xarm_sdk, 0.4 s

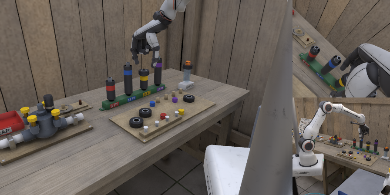R 634 407 980, 2 0 -100, 48 87 1, 45, tips 21 21 177, 21 112 178, 9 62 105, -14 57 94, -31 55 85. Base. Camera -270 280 1218, 90 12 -41, 13 -99 1
arm.set_servo_cartesian([633.9, 407.4, 979.9, 179.3, 0.8, 151.0])
arm.set_gripper_position(280)
arm.move_thumb(21.2, 20.6, 176.5)
arm.move_index(21.2, 112.1, 178.3)
arm.move_middle(9.2, 61.7, 105.1)
arm.move_ring(-14.1, 57.0, 93.8)
arm.move_little(-30.5, 55.4, 84.9)
base.move(0.0, 0.0, 0.0)

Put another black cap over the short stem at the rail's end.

arm.set_servo_cartesian([543.2, 387.8, 952.4, 180.3, -0.1, 159.7])
arm.move_thumb(21.2, 20.4, 176.5)
arm.move_index(21.2, 112.2, 178.3)
arm.move_middle(9.2, 61.7, 105.2)
arm.move_ring(-14.1, 57.0, 93.7)
arm.move_little(-30.0, 55.5, 84.3)
